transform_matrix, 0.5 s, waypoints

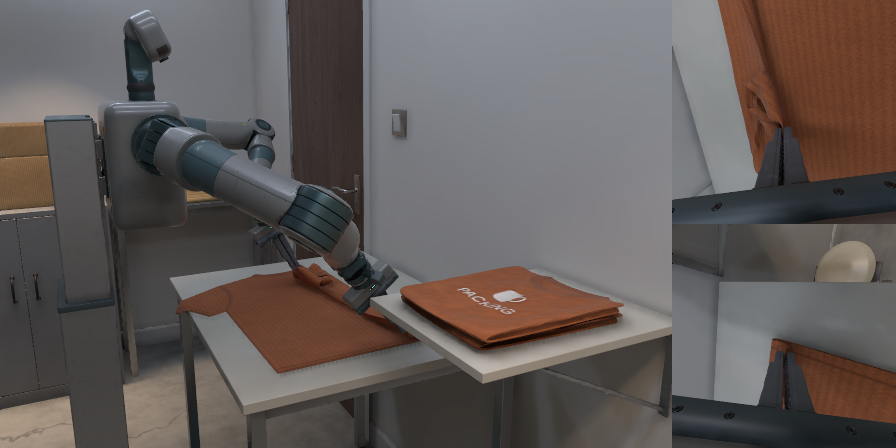R 575 -362 843, 62 0 -79, -79 0 -62, 4. L 478 130 878, 47 0 -88, -88 0 -47, 3. Base. Camera -120 -1531 1411, 40 89 -23, 91 -41 -1
right matrix: -0.003 -0.785 0.619 0.575 -1.000 0.001 -0.005 -0.362 0.003 -0.619 -0.785 0.843; gripper: 0.004
left matrix: 0.002 -0.882 0.470 0.478 -1.000 -0.003 -0.002 0.130 0.003 -0.470 -0.882 0.878; gripper: 0.003
base: 0.000 0.000 0.000

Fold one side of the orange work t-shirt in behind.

right matrix: 0.001 -0.751 0.660 0.572 -1.000 -0.002 -0.001 -0.362 0.002 -0.660 -0.751 0.837; gripper: 0.000
left matrix: 0.002 -0.853 0.522 0.470 -1.000 -0.005 -0.004 0.130 0.006 -0.522 -0.853 0.859; gripper: 0.005
